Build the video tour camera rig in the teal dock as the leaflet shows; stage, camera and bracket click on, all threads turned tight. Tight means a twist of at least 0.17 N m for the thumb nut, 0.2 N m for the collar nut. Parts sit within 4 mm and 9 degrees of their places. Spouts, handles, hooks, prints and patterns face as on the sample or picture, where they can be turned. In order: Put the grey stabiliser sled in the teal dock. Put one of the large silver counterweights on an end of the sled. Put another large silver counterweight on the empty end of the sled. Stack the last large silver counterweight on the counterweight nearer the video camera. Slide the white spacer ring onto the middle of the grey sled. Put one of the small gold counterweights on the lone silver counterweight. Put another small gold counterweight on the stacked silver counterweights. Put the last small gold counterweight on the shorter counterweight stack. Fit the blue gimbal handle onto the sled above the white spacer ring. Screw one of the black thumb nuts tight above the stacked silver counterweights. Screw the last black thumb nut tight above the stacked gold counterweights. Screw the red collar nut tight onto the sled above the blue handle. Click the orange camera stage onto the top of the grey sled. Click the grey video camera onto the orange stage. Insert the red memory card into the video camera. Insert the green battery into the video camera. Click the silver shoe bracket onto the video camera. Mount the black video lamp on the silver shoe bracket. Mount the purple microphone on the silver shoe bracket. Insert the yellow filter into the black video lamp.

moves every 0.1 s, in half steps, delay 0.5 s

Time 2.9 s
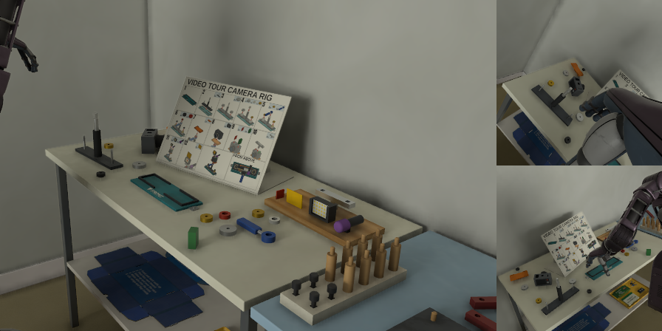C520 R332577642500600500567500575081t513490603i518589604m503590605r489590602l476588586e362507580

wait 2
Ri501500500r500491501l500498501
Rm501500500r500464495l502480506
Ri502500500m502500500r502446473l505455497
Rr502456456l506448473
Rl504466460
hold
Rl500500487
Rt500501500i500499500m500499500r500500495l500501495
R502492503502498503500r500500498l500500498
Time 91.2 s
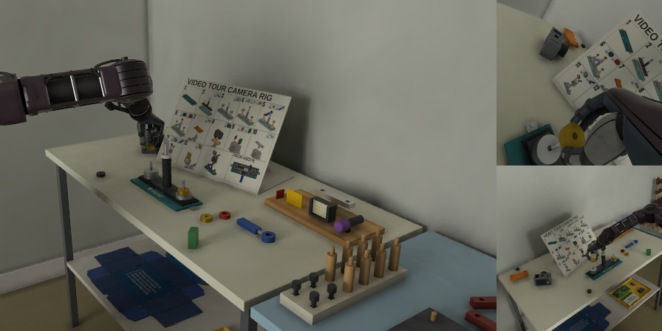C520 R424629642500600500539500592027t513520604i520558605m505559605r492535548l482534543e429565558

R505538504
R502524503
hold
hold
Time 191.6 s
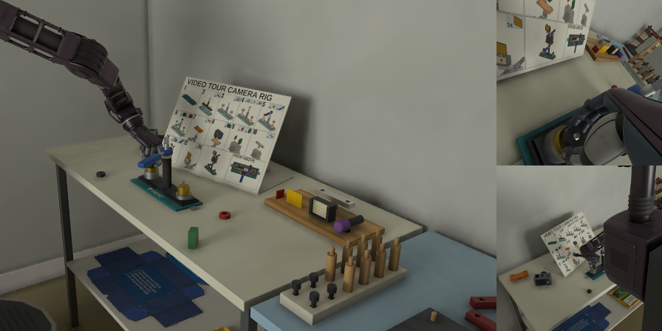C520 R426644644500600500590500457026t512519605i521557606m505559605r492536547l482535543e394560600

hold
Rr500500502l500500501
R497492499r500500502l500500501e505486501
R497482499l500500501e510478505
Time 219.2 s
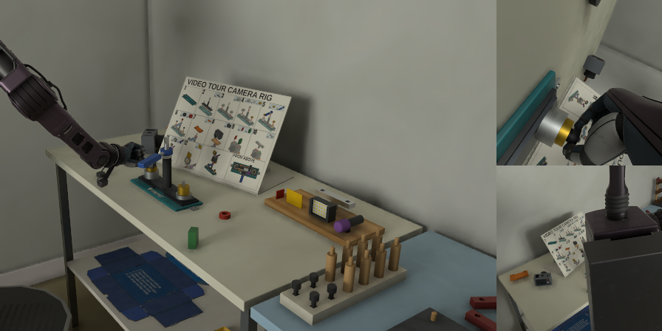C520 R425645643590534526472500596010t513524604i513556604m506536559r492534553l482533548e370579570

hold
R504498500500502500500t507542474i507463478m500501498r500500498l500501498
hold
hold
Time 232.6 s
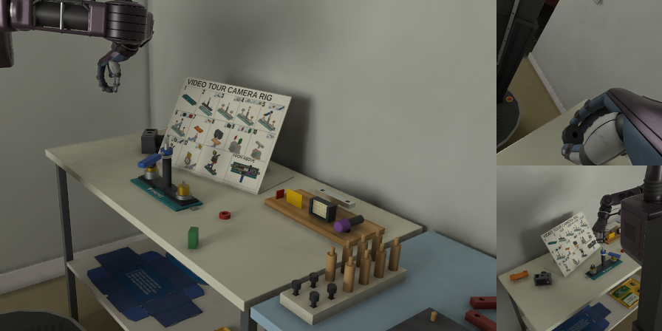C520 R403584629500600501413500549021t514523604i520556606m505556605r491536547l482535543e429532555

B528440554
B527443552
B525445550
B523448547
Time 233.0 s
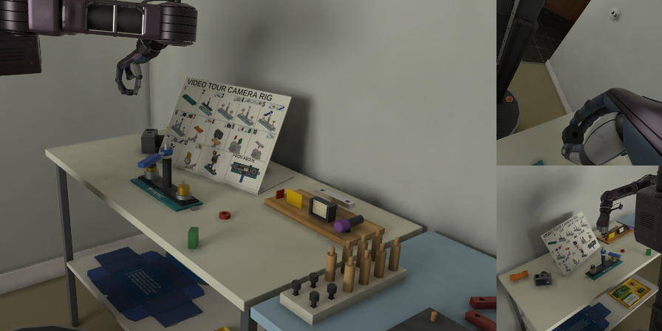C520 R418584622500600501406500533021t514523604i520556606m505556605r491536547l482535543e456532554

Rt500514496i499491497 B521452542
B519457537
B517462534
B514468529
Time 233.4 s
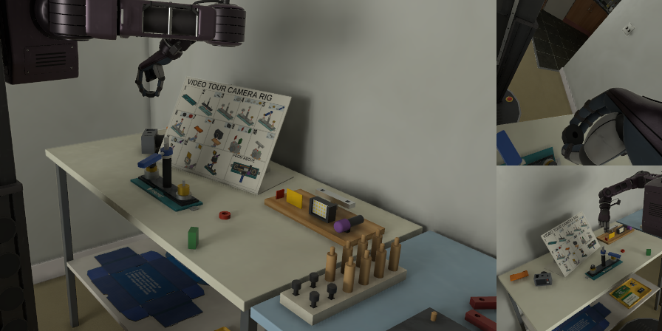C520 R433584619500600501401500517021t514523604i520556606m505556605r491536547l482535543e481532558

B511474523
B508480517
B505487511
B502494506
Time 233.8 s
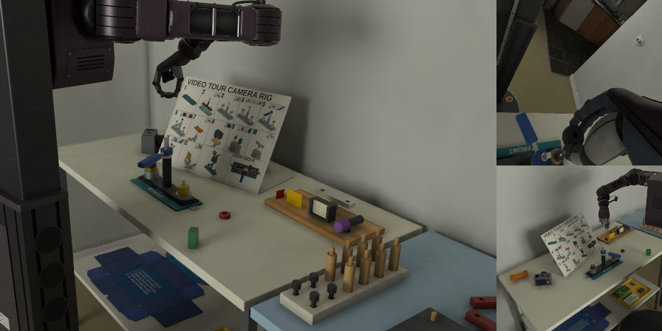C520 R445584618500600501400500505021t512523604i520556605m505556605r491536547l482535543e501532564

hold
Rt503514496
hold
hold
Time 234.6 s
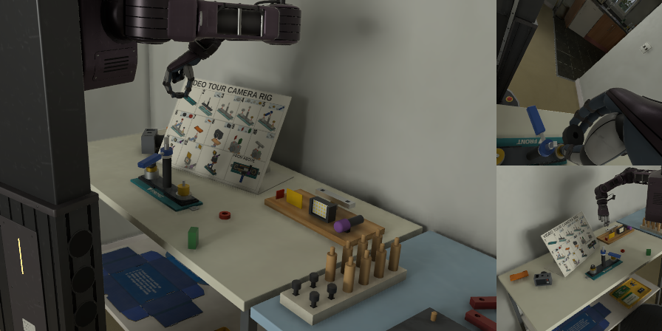C520 R450584618500600501400500497021t512523604i520556605m505556605r491536547l482535543e513532569

R502574485500462500500
R503576482499464498500
R503576482499464498500e481536516
R501576483500462500500e478524522
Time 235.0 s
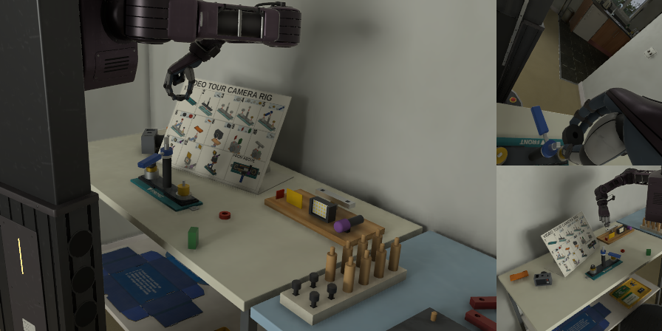C520 R451586617500600501400500491021t513523604i520556605m505556605r491536547l482535543e513534569

R502574485500462500500e478516525
R504576484502462499500e475522524
R504576484502464499500e473520525
R503576482502464499500e472524524
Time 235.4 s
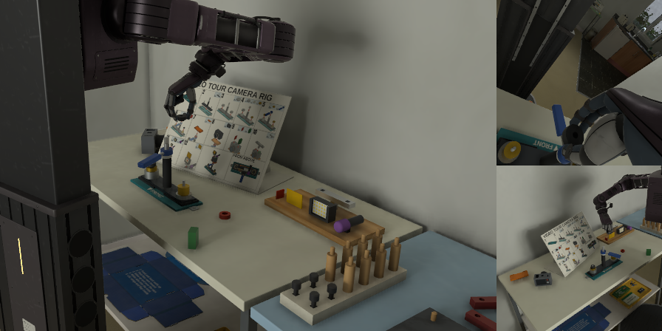C520 R452601614499600500406500467021t513523604i520556605m505556605r491536547l482535543e510542571

R502578485501464497500e468532521
R502578485499464498500e463534524
R502568487499470498500e465524523
R501554490500478500500e472518519
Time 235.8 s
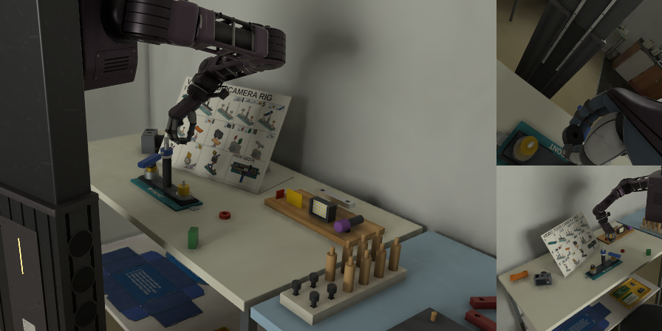C520 R453616611499600500418499443021t513523604i520556605m505556605r491536547l482535543e506547576

R499532494
hold
hold
hold
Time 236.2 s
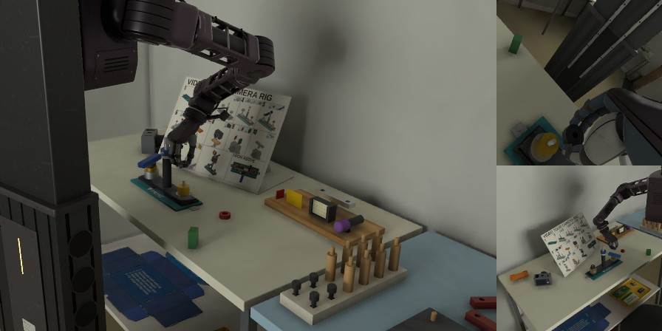C520 R454632608499600500434499425021t513523604i520556605m505556605r491536547l482535543e500553581

R496506500500500496500
R494514501498500492500
R496518500
R497518499
R497518499
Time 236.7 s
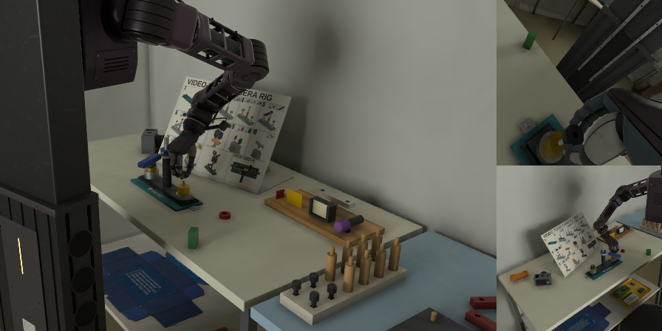C520 R454637607499600500439499421021t513523604i520556605m505556605r491536547l482535543e496555583

R498518501
R498512501
hold
hold
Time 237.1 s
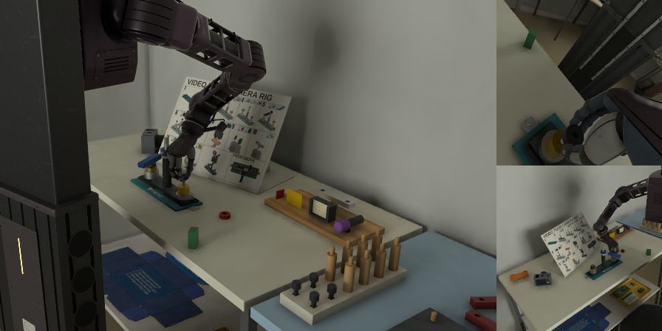C520 R454640607502600499439501421021t513523604i520556605m505556605r491536547l482535543e494557584

R497500499500506500500
R497500499500516500500
R499500498500544500500
R500500500500574500500e543500458
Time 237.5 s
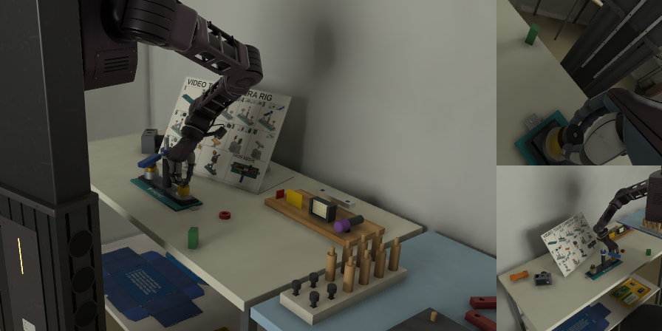C520 R454643607502600499439500421021t513523604i520556605m505556605r491536547l482535543e492559584

R500500500500598500500
R499500498500610500500e558494433
R499500498500616500500
R499500498500612500500e548480443
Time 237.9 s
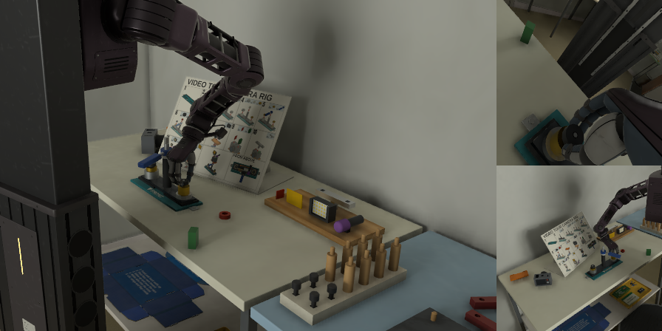C520 R454643607502600499433500426021t513523604i520556605m505556605r491536547l482535543e493559583

R499500498501584502500
R497500499501556502500
R497500499500538500500e507474508
R497500499500534500500
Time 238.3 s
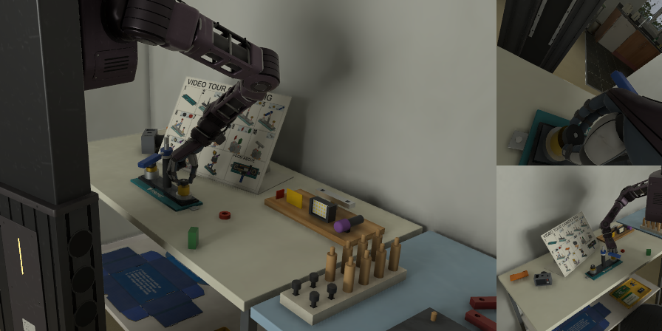C520 R454643607501600497401501483021t513523604i520556605m505556605r491536547l482535543e502559573

R496500498500532500500e503478512
R493500497500532500500
R493500497499536503500
R495500499498554501500
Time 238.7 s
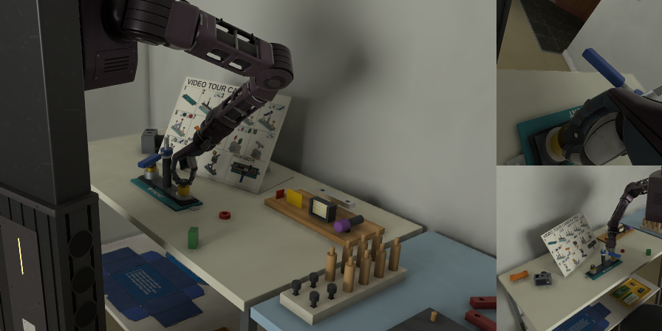C520 R454643607499600497407500535021t512523604i520556605m505556605r491536547l482535543e509556565

R496500498500572500500
R499500498501588497500
R501500497501602497500t505516496i499494498e445604389
R501500497499610498500
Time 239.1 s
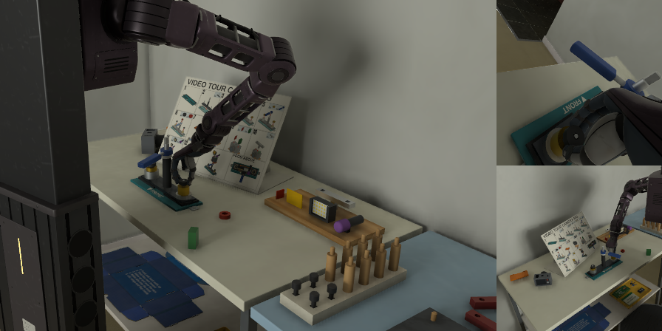C520 R454643607499600498416500555021t512522604i520555605m505555605r491536547l482535543e510552566

R501500497500610500500
R499500498502596499500
R498500497501570497500
R496500498499546498500t503508498i499495499m499496499e462528495
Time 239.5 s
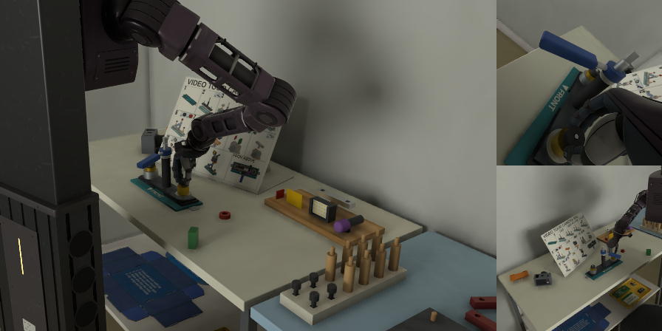C520 R454643607497600498452500588021t510522604i520554605m505556605r491536547l482535543e508571544

R497500499499526498500t500501500i500499500m500499500
Rt499498500i500501500m500502500
R499500498497496499500t500496500i500503500m501504500
R499500498497478499500t500496500i500504500m500504500
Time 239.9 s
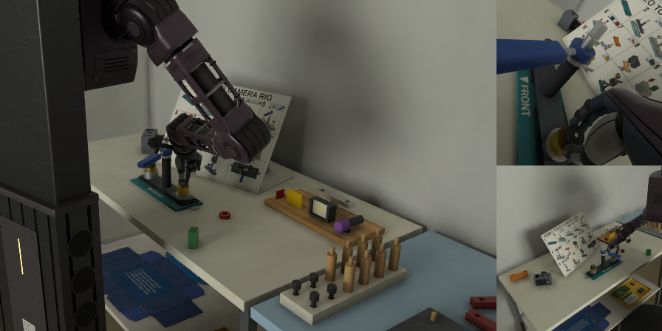C520 R454643607497600501517500598021t512523604i520556605m505556605r491536547l482535543e494587531

R498500501499450498500
R498500501499426498500
R501500502500406500500t500499500r500500501l500500501
R501500502500398500500t501499500r501497503l500499503e578418556
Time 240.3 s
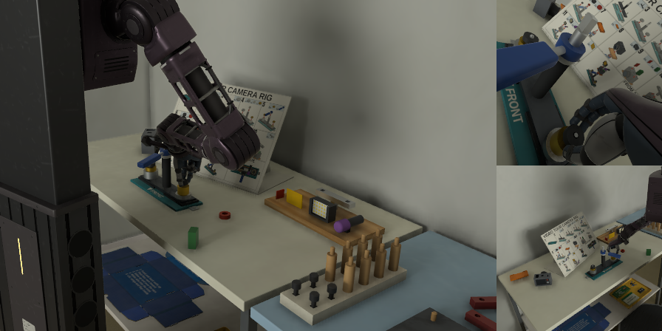C520 R454643607497600501533500595024t511521604i521558605m505558606r491536547l482535543e489591530

R498500501500396500500i499500500r500499505
R501500502500404500500r500499503l501498504
R502498503500426500500r500500502l500500503
R502498503500446500500r500500502
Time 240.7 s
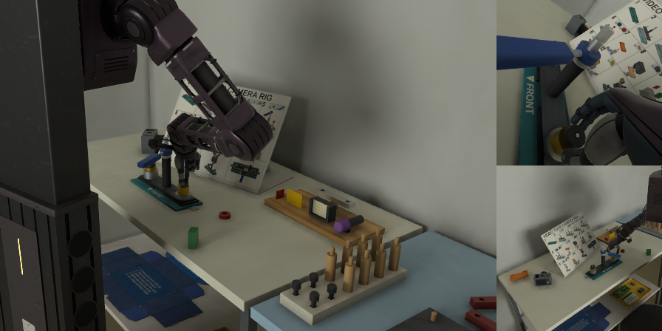C520 R453643606498600499496500600031t511518604i521561605m505562606r491536547l482535543e495586531

R497498499498454501500l500500501
R497498499498456501500r500500502l500500501
R503498501499460498500r500500502e484426594
R505500504501464497500l500500501
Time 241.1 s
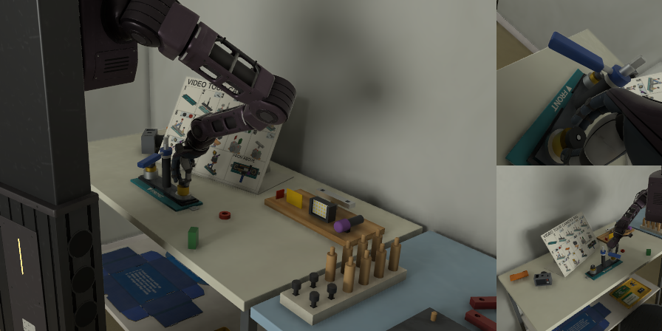C520 R453643607499600499435500576031t512518604i520561605m505562606r491534551l482533547e509570545

R500500500501466497500r500500502
R495500496500466500500r500500501
R496498498500466500500
R496498500498464501500
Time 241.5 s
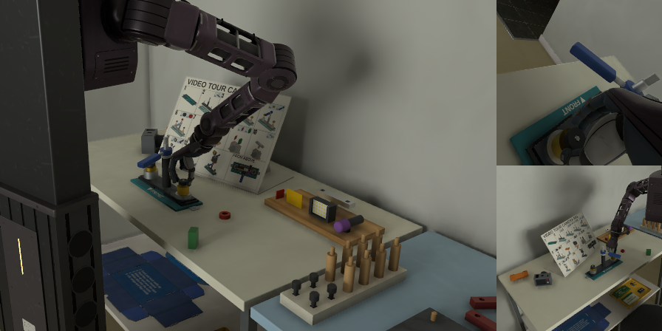C520 R453643607499600499414500552032t512517604i520561605m505562606r492534554l482533549e511555562

R496500500500454500500
R497500499500432500500
R497500499502412499500
R498498501500408500500e459508552
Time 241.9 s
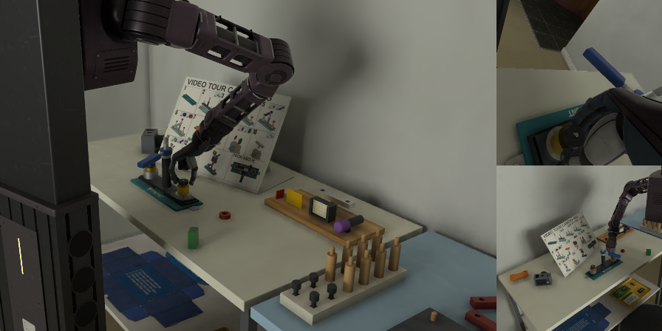C520 R454643607500600499405501531032t512517604i520561605m505562606r492534555l481533549e509553567

R498500501500418500500t500505500i500494500m500494500l501499501
R498498501500436500500
R497500499500460500500i500494500m500494500
R499500498499488498500t500499500i500498500m500494500
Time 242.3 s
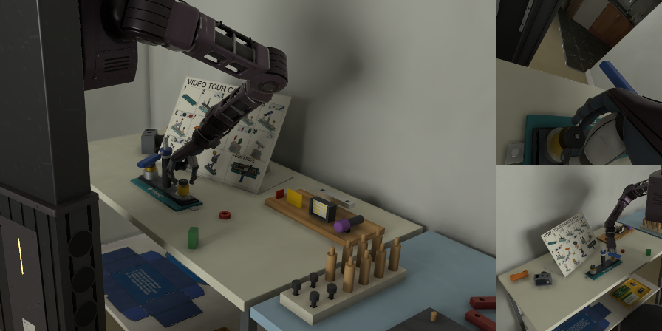C520 R454643607500600500400500493032t512517604i520561605m505562606r492534555l481533549e507558567

R499500498499518498500t500503499i500497499m500498499
R500500500502556499500t501509498i499495499m500496498r500500499l500500498e530494468
R500500500502588499500t501513497i499495498r500500497
R500500500500608500500m500495498l501500498
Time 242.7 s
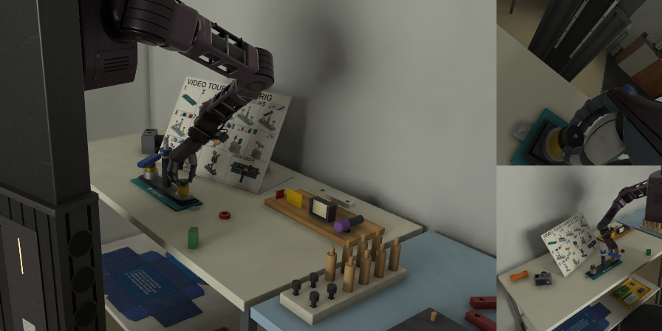C520 R454643607500600500416500445024t512520605i520557606m505557606r492534555l482533550e499560577

R497500499500606500500t502513497i499494498m500494497l501500498e544482448
R497498499500582500500t502513496i499493498m500493497r500500498
R497498499501560502500t502514496i499492498m500492497r500500498l500500498
R497500499501548502500r500500498l500500498
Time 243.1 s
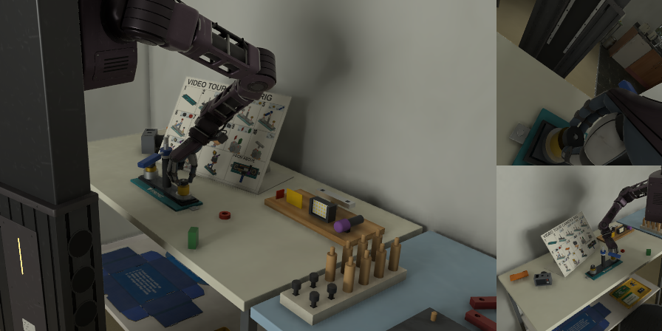C520 R454643607501600500407501463022t512521604i520555606m505555605r492534555l482533549e501560575

R497498499500544500500r500500498e506478506
R495498499498542501500r500500498l500501498e509508476
R492498498499550503500
R495498499500568500500
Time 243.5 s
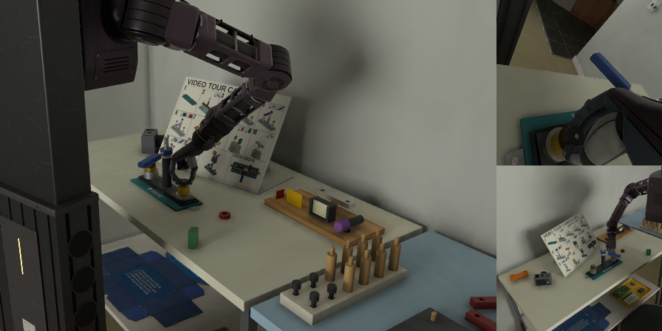C520 R454643607501600499403501525021t512522604i520556605m505556605r492534552l483533547e508556566

R499498498501582497500i499495499m500494498r500501498l500501499
R500500500501596497500
R500500500501610497500t505515496l500501499
R500498500502614499500
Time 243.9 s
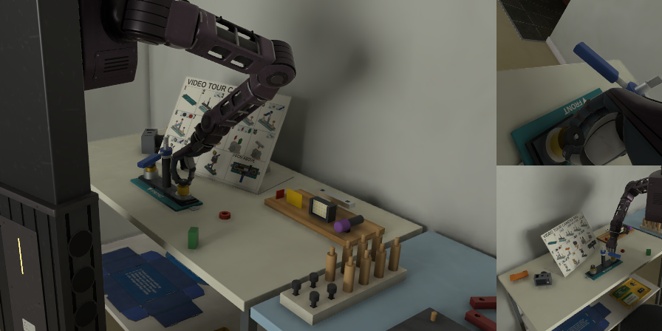C520 R454643607500600499415501552021t512521604i520555605m505555605r492533550l482533545e510554565

R500498500502610499500
R499498498502590499500i499493498m499492497r500501499
R499498498500564500500
R497498499499536498500
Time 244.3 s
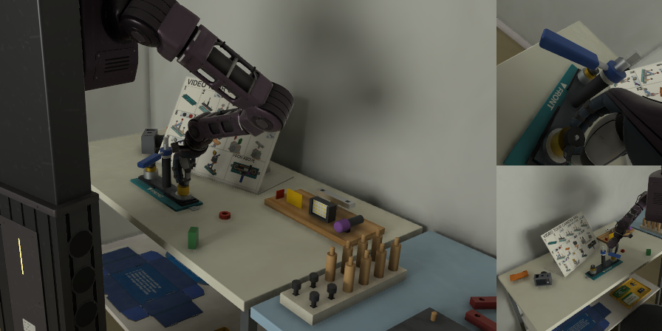C520 R454643607500600499456501590021t511522604i520555605m505556605r492534548l482534544e507573542

hold
hold
R497498499500500500500t501514496r499501500
hold
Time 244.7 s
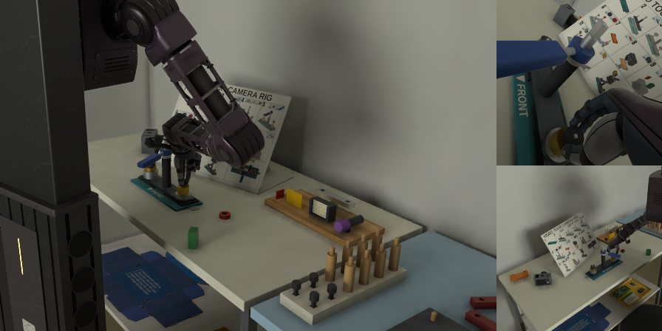C520 R454643607499600500521500598021t513522604i520556606m505556605r492535547l482535543e491590530

Rt500509498i499495498m500495498r500501500
R497498499500502500500t500502500i500499500m500499500r501500500
Rt500498500i500502500m500501500r501499500
R497498499500496500500t500496500i500503500m500503500r500499500
R498500501500480500500t500495500i500504500m500504500
R500500500499450498500t500497500
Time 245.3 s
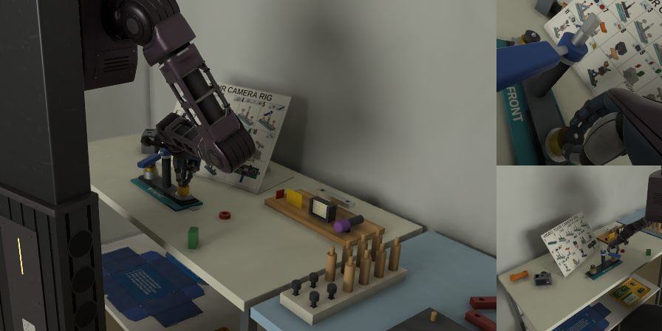C520 R454643607499600500532500595021t513522604i520556606m504555605r491536547l482535543e486593529

R500502500499420498500i500503500m500503500e574444518
R500502500500398500500r500498502l500499503
R498502501498388501500m501501499r500499505
R498500501498384501500l501498503
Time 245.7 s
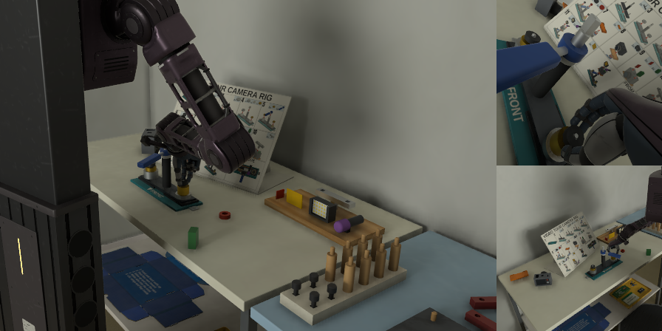C520 R454643607499600500530500595026t513520604i520559606m504558606r492535547l482535543e486593529

R498498501499390503500r500500503l500499504
R503496501499410503500r500500502
R505498501500428500500r500500502
R507500503499438498500e499436584
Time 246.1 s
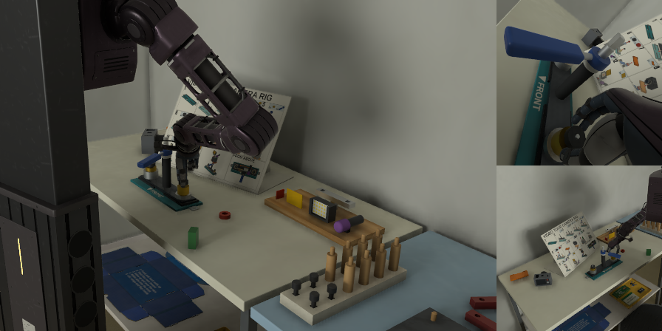C520 R454643607501600500476501597032t513518604i520562606m504562606r492534548l482534544e498584532

R505500504499434498500r500500502l501500501e488488542
R500500500497416499500
R495498499498400501500t499500500
R496498500501390502500
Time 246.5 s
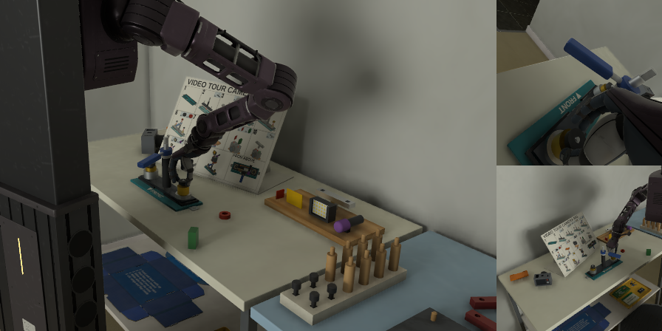C520 R453643606500600500420500559032t513517604i520562606m505562605r492534553l482533549e510565552

R496498500501388502500
R496498500500394500500e446500570
R497498499499406498500t500504500i500494499m500496500e449488570
R500500500499428498500
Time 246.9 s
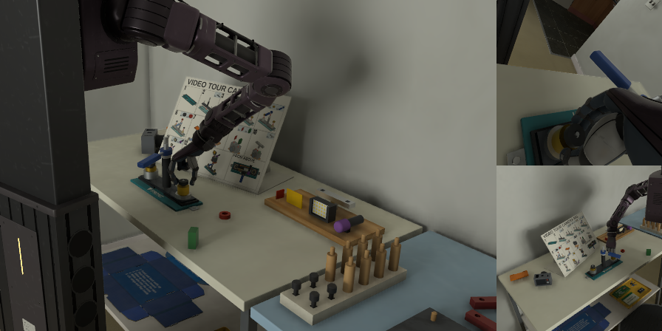C520 R454643607501600499401502513032t513517604i520562606m505562605r492534555l482533550e509559563

R500500500499456498500t500504500i500495500m500496500
R500500500500484500500t500499500i500496500m500496500
R497500499500514500500i500496500m500496500
R499500498500554500500t500499500i499500500m500500501e529498471
